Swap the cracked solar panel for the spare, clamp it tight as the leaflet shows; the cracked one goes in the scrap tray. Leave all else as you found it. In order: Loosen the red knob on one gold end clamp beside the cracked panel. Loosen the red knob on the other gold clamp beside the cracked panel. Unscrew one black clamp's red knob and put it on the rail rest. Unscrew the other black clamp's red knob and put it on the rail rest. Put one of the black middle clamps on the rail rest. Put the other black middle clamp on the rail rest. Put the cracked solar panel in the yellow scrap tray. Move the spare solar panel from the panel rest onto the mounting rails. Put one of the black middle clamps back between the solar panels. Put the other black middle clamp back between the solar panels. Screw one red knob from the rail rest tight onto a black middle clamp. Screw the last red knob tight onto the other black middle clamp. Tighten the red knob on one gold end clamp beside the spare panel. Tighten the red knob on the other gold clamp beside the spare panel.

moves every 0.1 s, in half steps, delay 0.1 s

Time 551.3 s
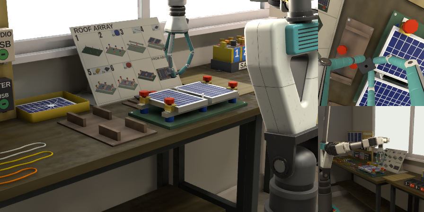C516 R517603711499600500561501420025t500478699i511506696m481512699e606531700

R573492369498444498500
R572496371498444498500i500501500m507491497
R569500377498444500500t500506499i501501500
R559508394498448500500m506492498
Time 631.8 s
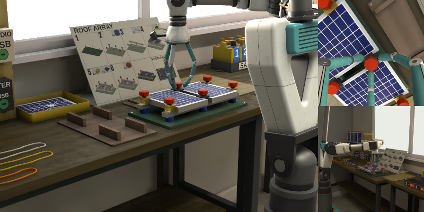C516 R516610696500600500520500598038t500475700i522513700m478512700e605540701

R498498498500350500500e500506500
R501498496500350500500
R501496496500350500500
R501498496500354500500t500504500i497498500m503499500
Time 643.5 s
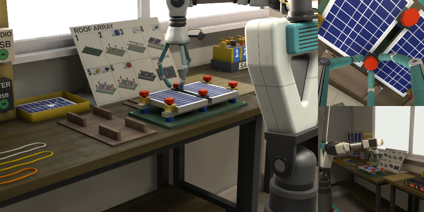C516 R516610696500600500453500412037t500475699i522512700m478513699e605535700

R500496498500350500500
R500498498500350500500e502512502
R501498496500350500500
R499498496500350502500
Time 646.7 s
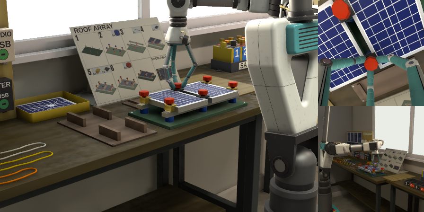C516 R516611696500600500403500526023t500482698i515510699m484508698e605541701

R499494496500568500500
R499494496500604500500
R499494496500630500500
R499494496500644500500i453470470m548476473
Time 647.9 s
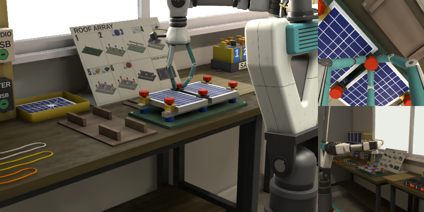C516 R516611696500600500559500581023t500482698i515510699m484508699e605539701

R498494498500650500500t500537484i453469470m548476472
R498494498500650500500e500494500
R500494498500650500500
R500494498500650500500
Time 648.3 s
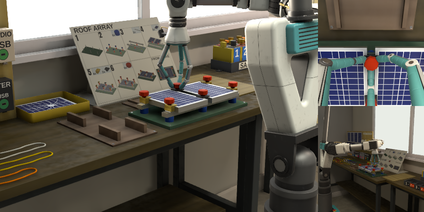C516 R516611696500600500599500511023t500482698i516509699m485509699e605539701

R500494498500650500500
R500494498500650500500e502490498
R500494498502650500500i451471470
R500494498502650500500
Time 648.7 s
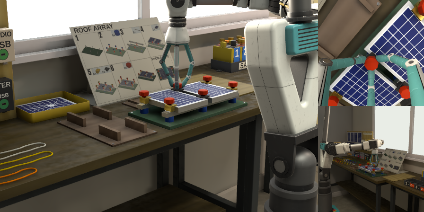C516 R516611696500600500575500434023t500482698i517508699m486509698e605537701

R500494498502650500500
R500494498500650500500i450472469m545474473
R503494496500652500500e504490499
R503494496500652500500i448474469
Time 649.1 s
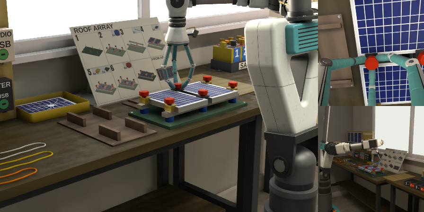C516 R516611696500600500502500400023t500482698i518507699m488511698e605536700

R503494494500652500500i447476469m541471474
R501494496500650500500i445481469m539466473
R501492494500638500500t501535485i444487470m534461474
R499490492500616500500t501535485i443494471m528456475e500490498
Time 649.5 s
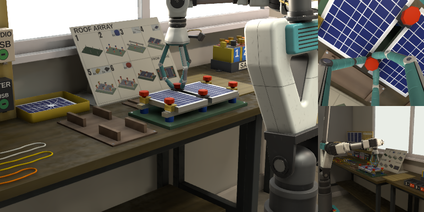C516 R516611697500600500420500440024t500484697i518493697m498519696e605534700

R498490490500582502500t501533486i445504474m523450476e500490498
R493486493502546502500t500534485i463497482m525461479
hold
Rt500532486m510466486
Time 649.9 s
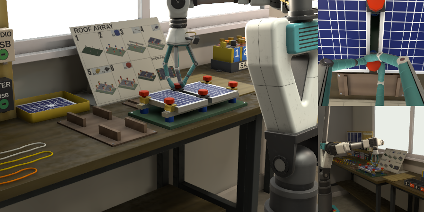C516 R517612698501600501402501480024t500488696i506485692m521517688e605532700

R492486487
hold
Rt500531486i467497483m506472489
Rt500521492i477503490m497477495
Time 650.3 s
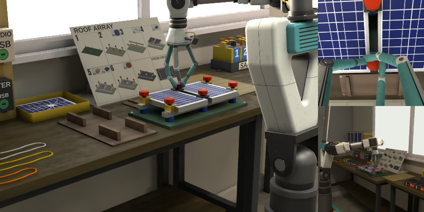C516 R517612698501600501402501482026t500488696i505483691m523515687e605532700

Rt500501500i499515502m476490507
Rt500486503i517526507m456513516
R490488488t500484503i520528508m455516516
Rt500486503i517526508m453516515
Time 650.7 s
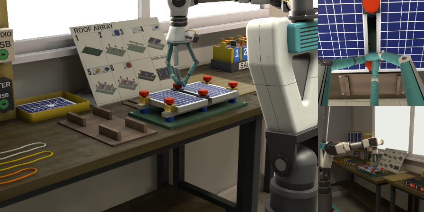C516 R516609696499600500402500481019t500476699i518500697m499506692e604531700

Rt500495501i509517503m462513509
Rt500500501i501506501m465513509
Rt500502500i498502500m467514508
R502504500498488500500t500504500i496498500m501501500
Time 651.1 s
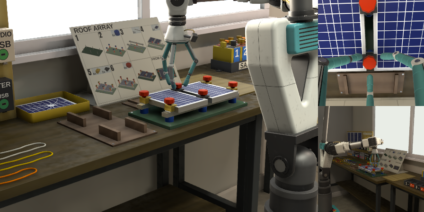C516 R516610696500600501402500481055t500472700i526515700m462519702e604532700

R503496496500466500500m512496498
R501496496500434500500m512496498
R501498496500404500500i499499500m510496499
R501498496500382500500
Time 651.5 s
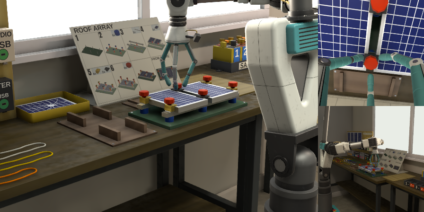C516 R516610697500600500408500461045t500475700i523513700m470517700e605533700

R501498496500372500500m505497500
R498498498500368500500t500501499i499499499m502499499e500510502
R498496498502368500500t500500499i499500500m503498500
R500498498502366500500t500499500i500501500m503499500
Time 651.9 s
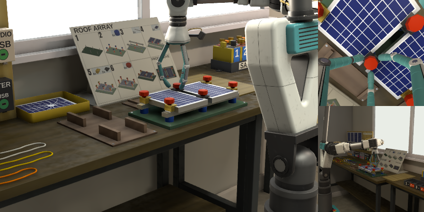C516 R516610696500600500455500411039t500476699i522512699m476514700e605535700

R501496496502366500500i501501500
R501498496500366500500
R499498496500366500500e498510502
R498498498500376500500t500505500i496498500m505497500
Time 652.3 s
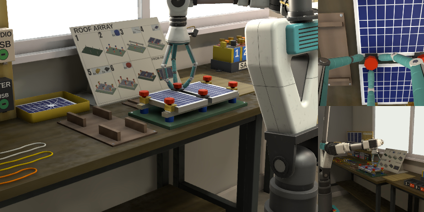C516 R516610696500600500536500407039t500474700i522513699m478513700e605537701

R500498498500394500500
R501498496500422500500t500505500i496498500m505497500
Rt500505500i496497500m505497500
Rt500501500m501499500
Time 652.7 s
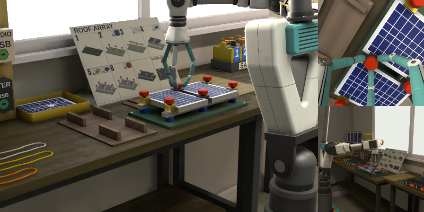C516 R516610696500600500575500433029t500479700i519511699m482510700e605537701

Rt500507498i493495498m509495497
Rt500522491i474484488m528485487
Rt500537484i458475477m544476475
Rt500540481i452472471m549473470
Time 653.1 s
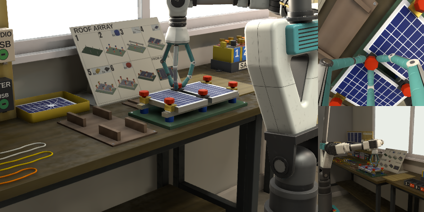C516 R516611696500600500578500437024t500482698i517510699m485509699e605537701

Rm548473471
R502494498502504500500t500538483
R502494498500524500500t500537483m547474472
R502494498500548500500
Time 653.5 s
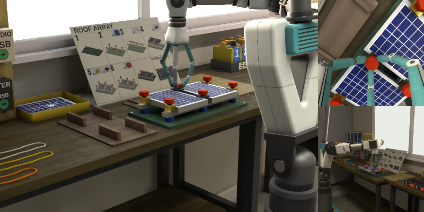C516 R516611696500600500576500435023t500483698i517510699m486508699e605537701

R502494498500582500500
R502494498500608500500e500488498
R503494496502626500500
R503494496502634500500i451475472
